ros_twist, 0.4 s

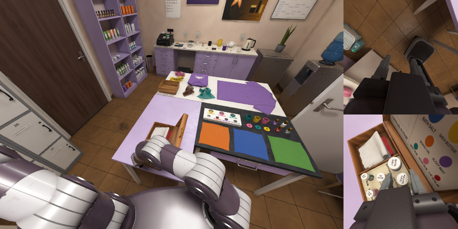R 417 62 914, 54 -43 -72, -62 -79 0, 47. L 160 454 998, -1 0 -100, 31 -95 0, 56. Base. Camera 22 -2 1669, 70 -5 -71, -6 -100 0

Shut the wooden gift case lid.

right_twist: {linear: {x: -0.028, y: 0.027, z: 0.147}, angular: {x: 0.17, y: 0.27, z: 0.37}}
right_gripper: {position: 0.047}
left_twist: {linear: {x: 0.000, y: 0.000, z: 0.000}, angular: {x: 0.00, y: 0.00, z: 0.00}}
left_gripper: {position: 0.056}
cmd_vel: {linear: {x: 0.000, y: 0.000}, angular: {z: 0.000}}
